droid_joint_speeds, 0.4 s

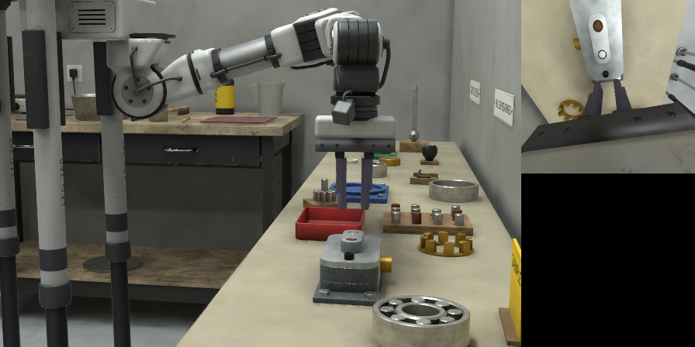R joints -9 107 94 92 73 85 2, 671 -332 959, 0 0 -100, -99 -11 0, 22. Torso joints 619. Base. Camera 738 -1409 1167, -18 97 -16, 98 18 0

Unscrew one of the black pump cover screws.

[0.04, -0.05, 0.05, -0.03, 0.05, -0.04, 0.00, 0.80, 0.000, 0.000, 0.000, 0.000]
